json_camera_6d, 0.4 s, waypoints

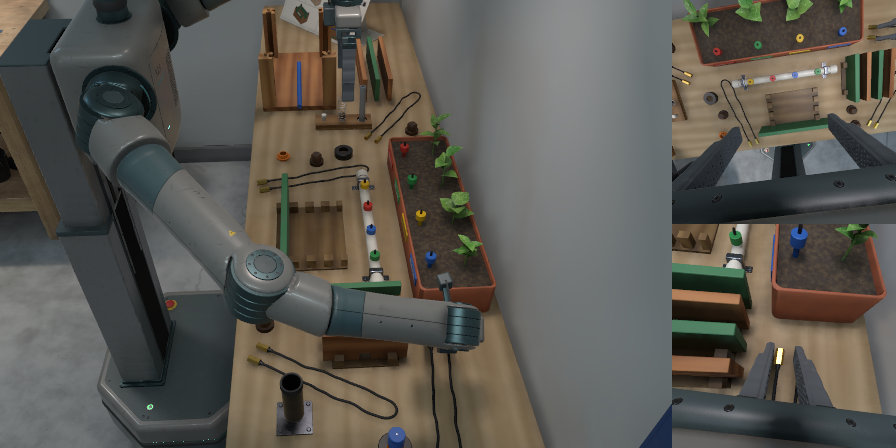R 209 223 1228, 2 20 98, 100 2 -3, 29. L 20 -308 1239, 0 73 68, 6 68 -73, 128. Base. Camera 1055, 0 -73 -68
{"right": {"position": [0.209, 0.223, 1.228], "rotation": [0.029, -0.979, 0.202, 0.999, 0.024, -0.026], "gripper": 0.029}, "left": {"position": [0.020, -0.308, 1.239], "rotation": [0.998, -0.038, 0.042, 0.057, 0.681, -0.730], "gripper": 0.128}, "base": [0.000, 0.000, 0.000]}

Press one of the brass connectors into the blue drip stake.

{"right": {"position": [0.204, 0.252, 1.254], "rotation": [0.036, -0.977, 0.208, 0.999, 0.030, -0.032], "gripper": 0.029}, "left": {"position": [0.021, -0.308, 1.239], "rotation": [0.998, -0.037, 0.043, 0.057, 0.682, -0.730], "gripper": 0.128}, "base": [0.000, 0.000, 0.000]}
